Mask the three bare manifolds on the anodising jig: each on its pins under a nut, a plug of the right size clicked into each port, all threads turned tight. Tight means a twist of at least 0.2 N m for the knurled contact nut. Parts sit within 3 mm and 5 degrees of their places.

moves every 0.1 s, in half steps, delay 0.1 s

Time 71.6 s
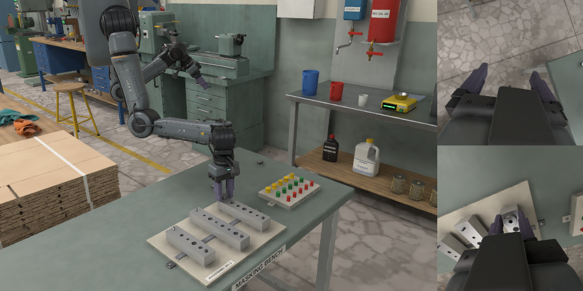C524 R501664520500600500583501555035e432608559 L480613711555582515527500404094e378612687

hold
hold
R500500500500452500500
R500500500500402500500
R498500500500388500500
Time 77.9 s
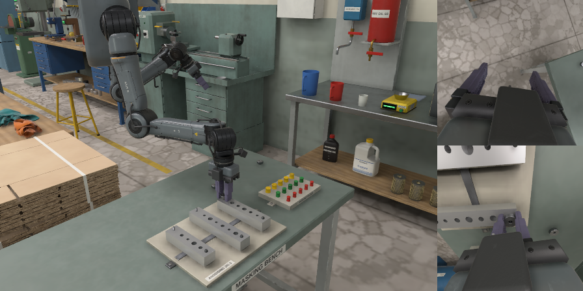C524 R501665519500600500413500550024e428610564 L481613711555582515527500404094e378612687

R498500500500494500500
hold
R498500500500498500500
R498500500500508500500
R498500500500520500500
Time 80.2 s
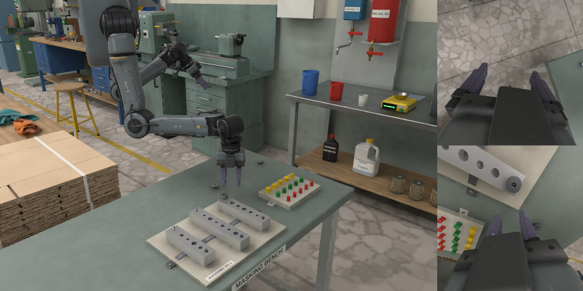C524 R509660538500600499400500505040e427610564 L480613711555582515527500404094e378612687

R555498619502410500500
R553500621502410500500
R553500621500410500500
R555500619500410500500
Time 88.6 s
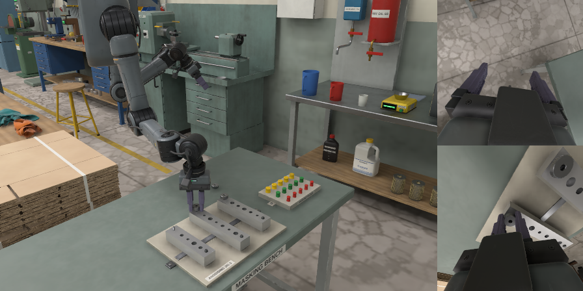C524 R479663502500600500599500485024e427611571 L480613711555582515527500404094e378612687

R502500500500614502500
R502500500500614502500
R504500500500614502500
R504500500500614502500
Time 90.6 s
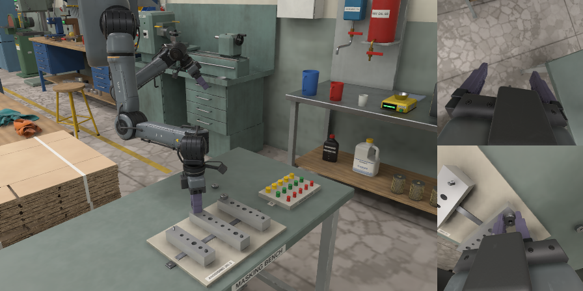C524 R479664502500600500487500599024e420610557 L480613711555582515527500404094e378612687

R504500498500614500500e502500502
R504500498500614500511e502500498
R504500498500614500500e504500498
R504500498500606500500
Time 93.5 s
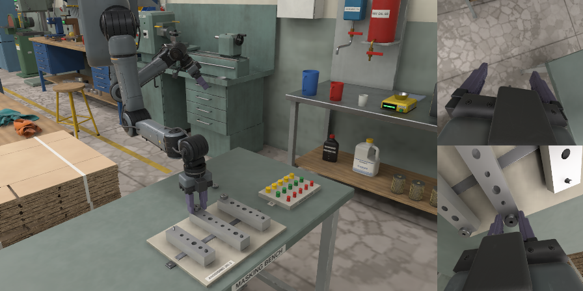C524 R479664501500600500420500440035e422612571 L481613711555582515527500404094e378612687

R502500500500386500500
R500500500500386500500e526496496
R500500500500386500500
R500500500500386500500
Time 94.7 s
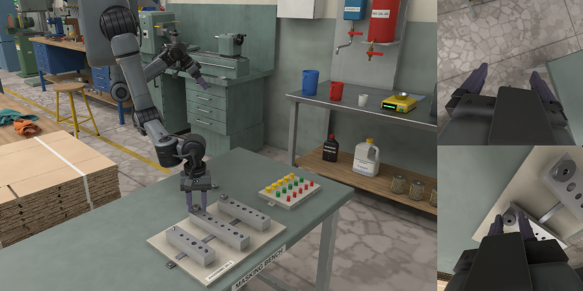C524 R479664501500600500599500515035e434610568 L480613711555582515527500404094e378612687

R500500500500386500500e502498500
R500500500500394500500e502498500
R500500500500434500500
hold
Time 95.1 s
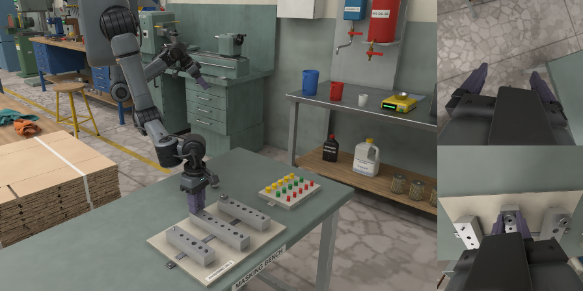C524 R479664501500600500553500585025e434610568 L480613711555582515527500404094e378612687

hold
hold
hold
hold
R500500500500548500500
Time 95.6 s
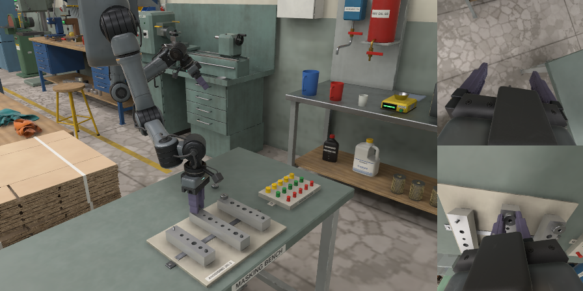C524 R479664501500600500545500589025e435609568 L480613711555582515527500404094e378612687

R500500500500598500500
R502500500500614500500
R502500500500614500500
R502500502500614500500
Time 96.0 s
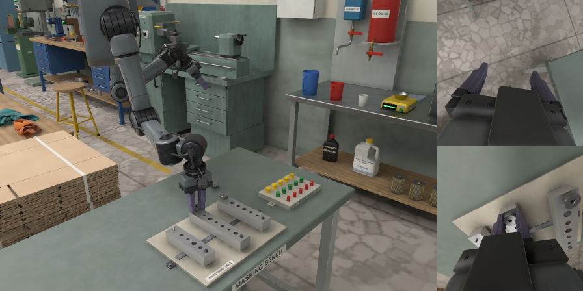C524 R479664501500600500592500539025e431610569 L480613711555582515527500404094e378612687

R502500502500614500500
R504500502500614500500
R504500502500614500500
R506500502500614500500
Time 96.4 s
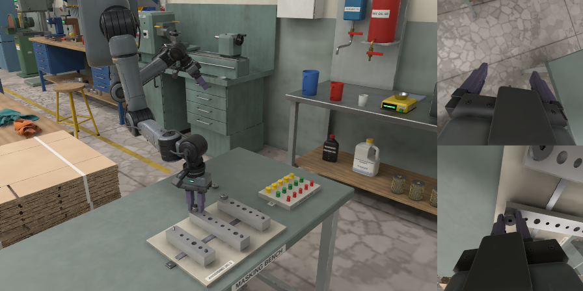C524 R478664501500600500588500453025e426611571 L480613711555582515527500404094e378612687

R506500502500614500500
R506500500500614500500
R508500500500614500500
R508502500500614500500
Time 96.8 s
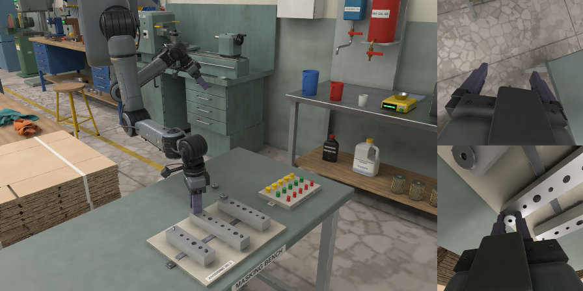C524 R478664502500600500520500402025e422612572 L480613711555582515527500404094e378612687

R508502498500614500500
R508502498500614500500
R508502496500614500500
R508502496498614500500
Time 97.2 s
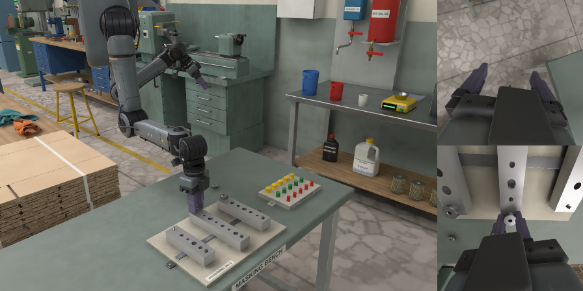C524 R478664502499600501437500423025e419612570 L480613711555582515527500404094e378612687

R508502494498614500500
R506502494498614500500
R506502494498612500500
R504502494498614502500
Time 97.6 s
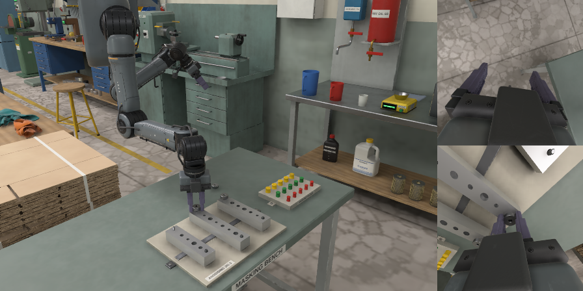C524 R479664502500600501400500500025e419612566 L480613711555582515527500404094e378612687

R504502494498614502500
R502502494500614502500
R502502494500614502500e512492464
R502502494500614502500
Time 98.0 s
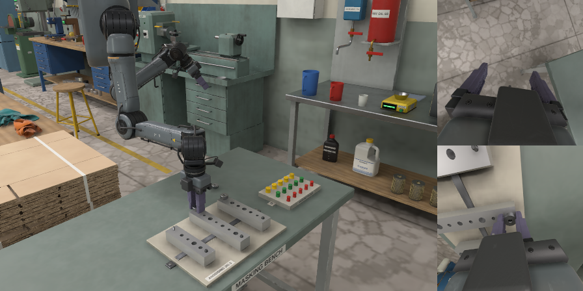C524 R479664502500600501437500577025e419611561 L480613711555582515527500404094e378612687

R500502496500614502500e508496482
R500502496500614502500e504498498
R500502498500614500500e502500498
R500502498500614500500e502500498
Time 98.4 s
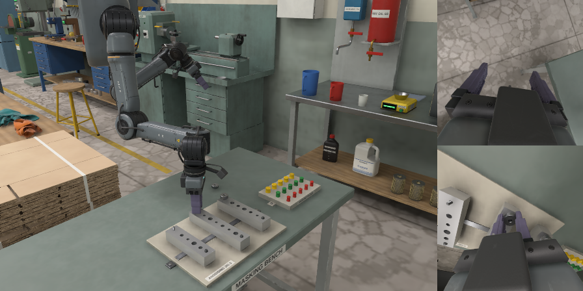C524 R479664502500600500520500598025e421610557 L480613711555582515527500404094e378612687

R500502498500614502510e500500502
R500502500500614502500e502498500
R500502500500606500500e502500498
R502502502500566500500
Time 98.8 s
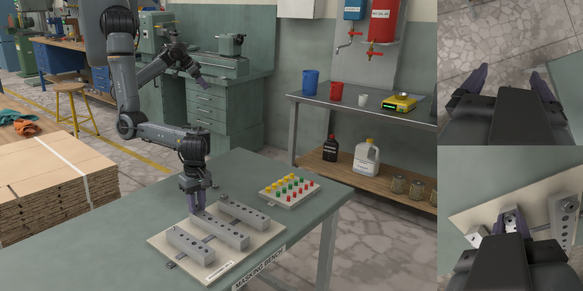C524 R479664501500600500588500548025e421610557 L480613711555582515527500404094e378612687

hold
R502500500500504500500
hold
hold
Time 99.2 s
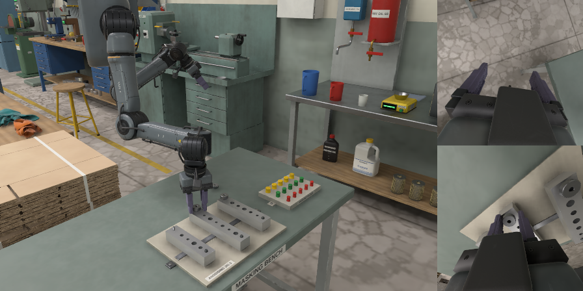C524 R479664502500600500596500529035e421610556 L480613711555582515527500404094e378612686

hold
R500500500500450500500
R500500500500400500500
R498500500500386500500
R500500500500386498500
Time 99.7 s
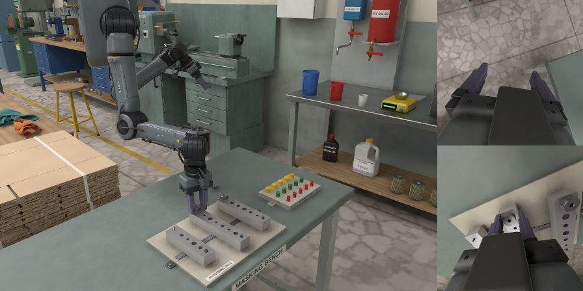C524 R479664501500600501578500563035e421610558 L481613711555582515527500404094e378612686

R500500500500386498500
R500500500500386500500
R500500500500386500500
R500500500500386498500
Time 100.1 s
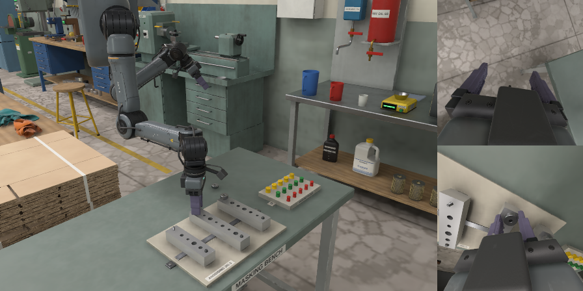C524 R479664501500600501500499600035e419611564 L480613711555582515527500404094e378612686

R500500500500386498500
R500500502500386500500
R500500500500388500500
R500500500500388498500
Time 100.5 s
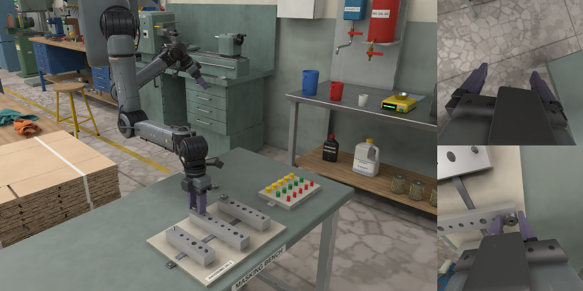C524 R479664502500600500423499563035e419612568 L480613711555582515527500404094e378612686

R500500500500386498500
R500500500500386500500
R500500500500386500500
R500500500502386500500
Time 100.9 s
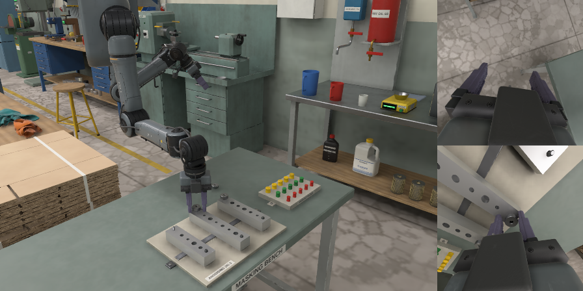C524 R479664502500600500402500481035e421612571 L480613711555582515527500404094e378612686

R500500500502386500500e524498502
R502500500500386500500
R500500500500386500500
R498500500500386500500
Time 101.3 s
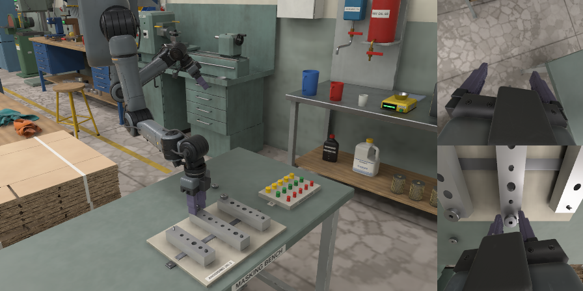C524 R479664502500600501453500412035e425612571 L481613711555582515527500404094e378612686

R500500500500386498500
R502500500500386498500
R500500498500386500500
R500500500500386500500e530492484
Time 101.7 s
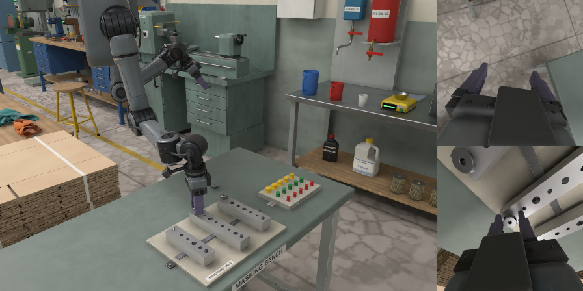C524 R479664502500600500539500408035e429611570 L480613711555582515527500404094e378612686

R500500500500386500500
R502498500500386500500e516496494
R500500500500388500500e502500500
R500500502500388500500e498500502
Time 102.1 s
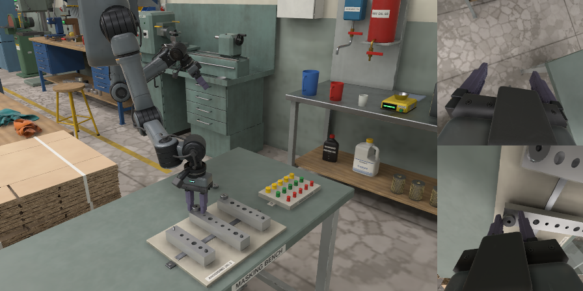C524 R479664501500600500596500472035e434610568 L481613711555582515527500404094e378612687

R500500500500386500500e498500502
R500500500500386500465e500500502
R500500500500384500500e502500500
R500500500500392500500e504498498
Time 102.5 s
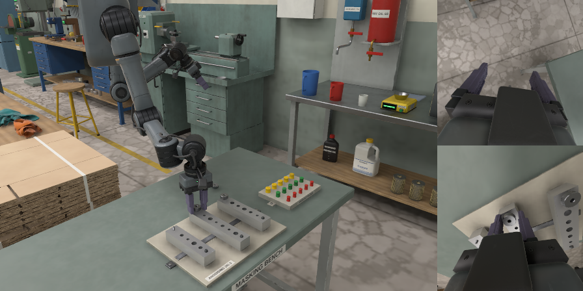C524 R479664501500600500583500556035e434610568 L480613711555582515527500404094e378612687

R500500500500434500500
hold
hold
hold
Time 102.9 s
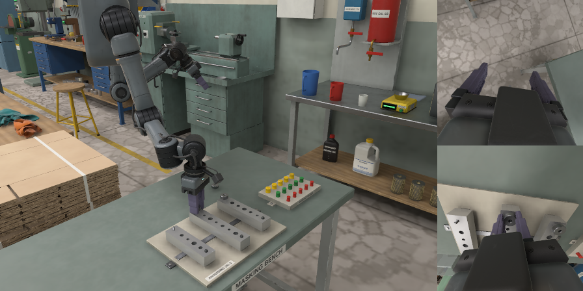C524 R479664502500600500545500590025e434609567 L480613711555582515527500404094e378612687

hold
hold
R500500500500548500500
R500500500500598500500
R502500500500614500500
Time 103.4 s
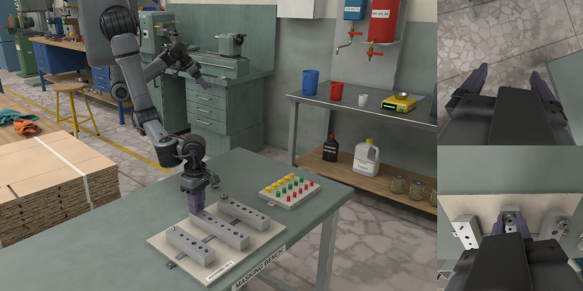C524 R479664501500600500566500575025e433610568 L480613711555582515527500404094e378612687

R502500500500614500500
R502500500500614500500
R502500502500614500500
R504500502500614500500
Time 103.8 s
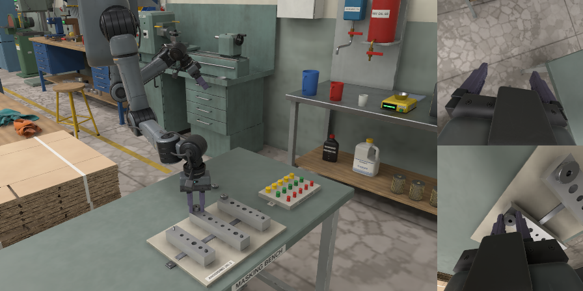C524 R479664501500600500600500496025e428611570 L480613711555582515527500404094e378612687

R504500502500616500500
R506500502500616500500
R506500500500614502500
R506500500500614502500
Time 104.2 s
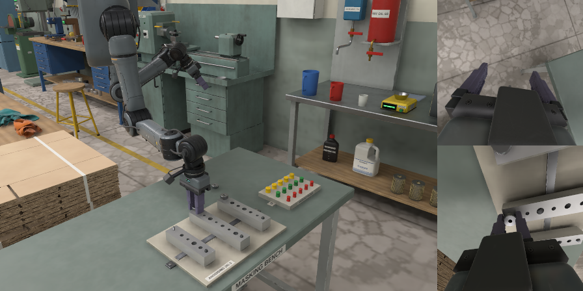C524 R478664501500600500560500420025e424612572 L480613711555582515527500404094e378612687

R508500500500614500500
R508500500500614500500
R508500498500614500500
R508500498500614500500
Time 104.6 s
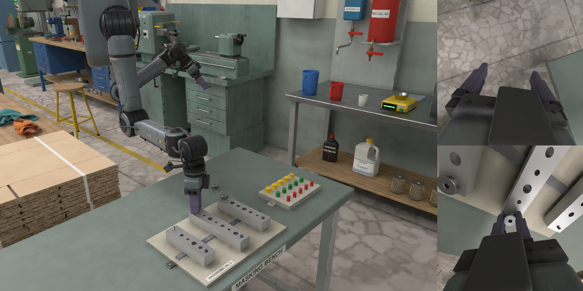C524 R478664502499600501476500403025e420612571 L480613711555582515527500404094e378612687

R508500496500614500500
R508500496498614500500
R508500496498614500500
R506500494498614500500
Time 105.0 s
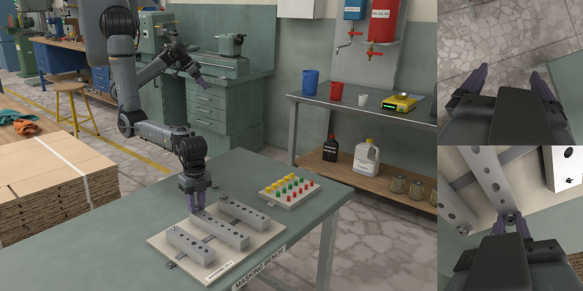C524 R478664502499600501410500456025e419612568 L480613711555582515527500404094e378612687

R506500494498616500500
R504500494498616502500
R504500494498614502500
R504500494498614502500
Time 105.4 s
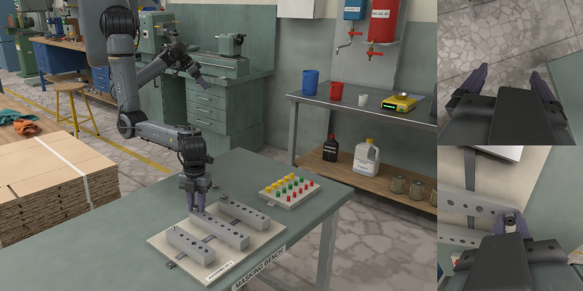C524 R479664502500600501410500543025e419611564 L480613711555582515527500404094e378612687

R502500494500614502500
R502500496500614502500
R502500496500614502500e508494476
R500500496500616502500e506496488
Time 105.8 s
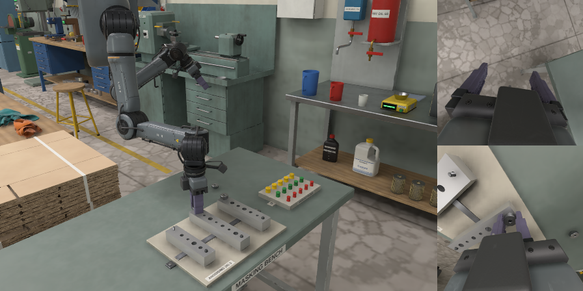C524 R479664502500600500475500597025e421610559 L480613711555582515527500404094e378612687

R500500498500616502500e502498494
R500500498500614502500e500500496
R500500498500614500510e500500496
R500500500500614500500e502500494
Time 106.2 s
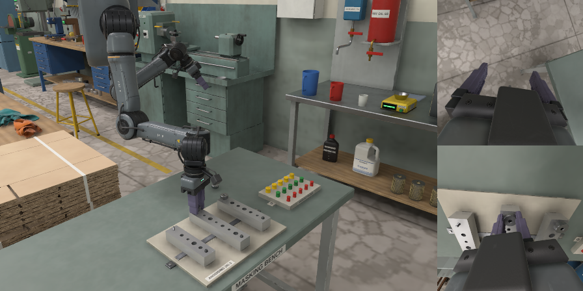C524 R479664501500600500559500580025e421610558 L480613711555582515527500404094e378611687

R502500500500606500500e502500494
R502500500500566500500
R500502500502522500500
hold
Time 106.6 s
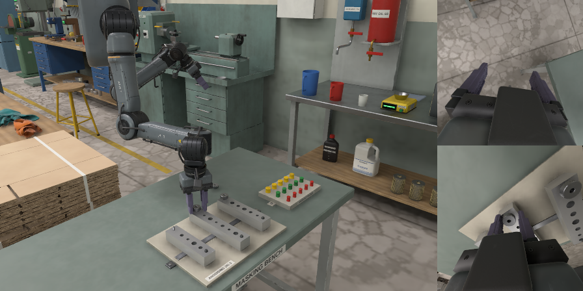C524 R479664501500600500595500531035e422610557 L481613711555582515527500404094e378612687

R500500502500500502500
hold
hold
R500500498500450498500
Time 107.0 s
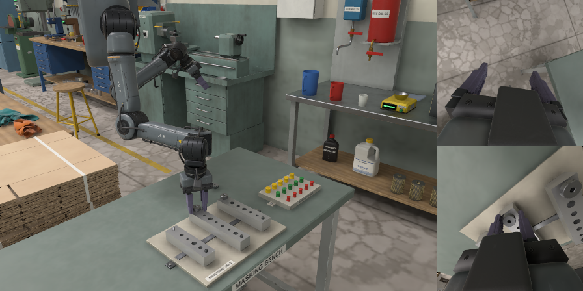C524 R479664502499600500595500530035e421609556 L480613711555582515527500404094e378612687

R500500500500402498500
R498500502500388500500
R498500500500388500500
R500500498500388498500
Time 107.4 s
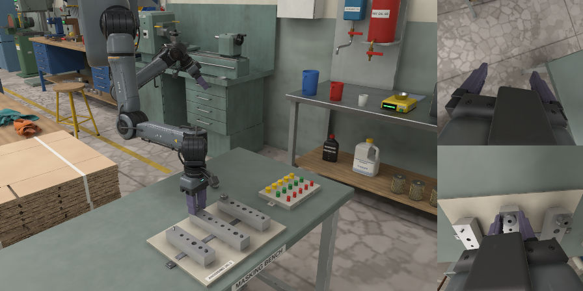C524 R479664502500600500553500585035e420610560 L480613711555582515527500404094e378612687

R502500500500388498500
R502500502500388500500
R500500500500388500500
R500500498500388498500
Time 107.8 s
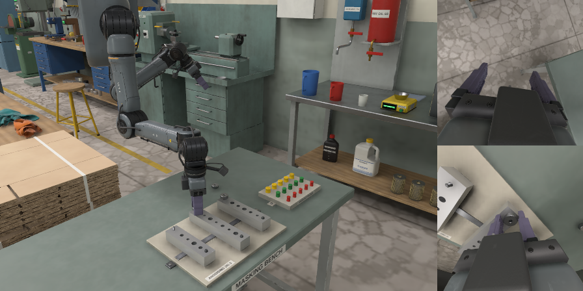C524 R479665502499600501469499595035e419611565 L480613711555582515527500404094e378612687

R500500500500386498500
R500500502500386500500
R500500500500388500500
R500500500500388500500
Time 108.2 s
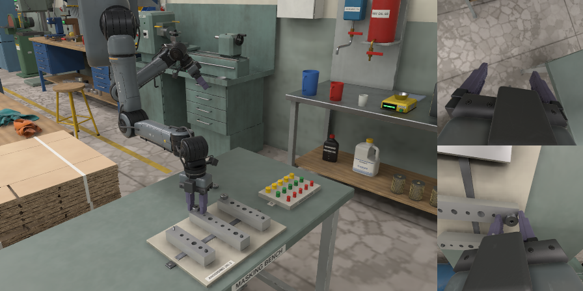C524 R479664502500600500407500537035e420612569 L480613711555582515527500404094e378612687

R500500500500388500500
R500500500500388498500
R500500500502388500500
R500500500500388500500
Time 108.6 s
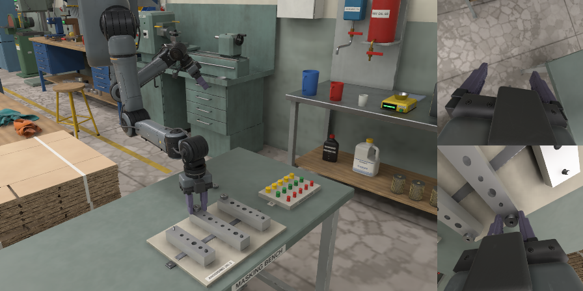C524 R479664501500600500412500453035e421612571 L480613711555582515527500404094e378612687

R500500500500386500500e522498500
R500500500500386500500
R502500500500388500500
R500500500500388500500
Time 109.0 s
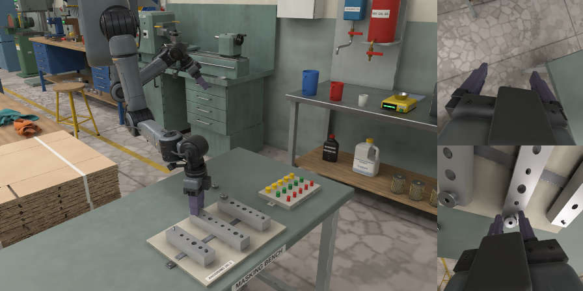C524 R479664501500600500480500402035e425611571 L481613711555582515527500404094e378612687

R500500500502388500500
R500500500502388500500
R500498500500388500500
R500500500500388500500
